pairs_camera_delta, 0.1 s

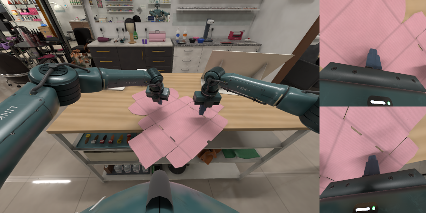R 217 30 592, 1 72 70, 100 1 -2, 0. L 3 -25 652, 13 45 88, 95 19 -24, 0. Base. Head 0 41. Camera 1298, 0 -75 -66

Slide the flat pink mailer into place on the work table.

R: position x=+25 y=-32 z=+36 rotation rx=+4.0 ry=+0.4 rz=+0.3 | L: position x=-18 y=+23 z=-26 rotation rx=-7.5 ry=-5.5 rz=-2.8 | base forward=+0 left=+0 turn_left=+0.0 | head pan=-0.1 tilt=+0.0
